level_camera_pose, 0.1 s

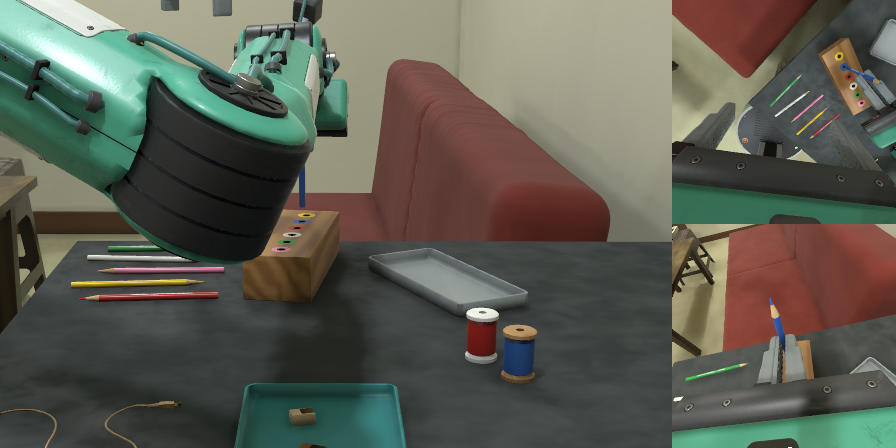R -38 213 1219, 6 50 86, 100 -1 -6, 5. L -162 69 1315, 0 100 0, 60 0 -80, 110. Camera 355, 0 24 97, 100 0 0
R491553555506550586600499494005 L459517579500600500560500420110

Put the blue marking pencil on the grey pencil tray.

R491553554506553584600498495000
